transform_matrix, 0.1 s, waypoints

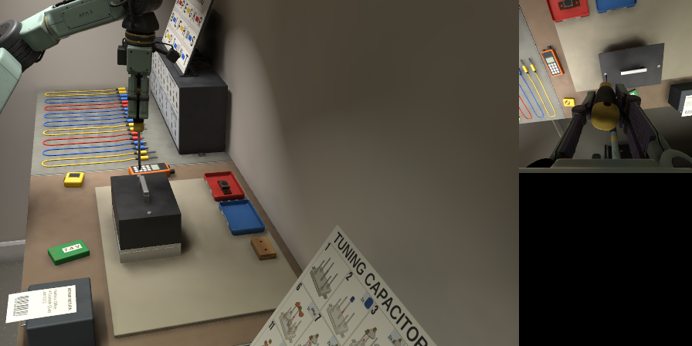R 612 119 301, -5 2 -100, -16 -99 -1, 32. Base. Camera 473 -1078 750, 31 84 -45, 95 -31 7
matrix: 0.986 -0.159 -0.051 0.612 -0.158 -0.987 0.021 0.119 -0.054 -0.012 -0.998 0.301; gripper: 0.032
base: 0.000 0.000 0.000

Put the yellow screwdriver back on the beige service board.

matrix: 0.835 0.548 -0.050 0.644 0.548 -0.836 -0.011 0.078 -0.048 -0.018 -0.999 0.306; gripper: 0.023
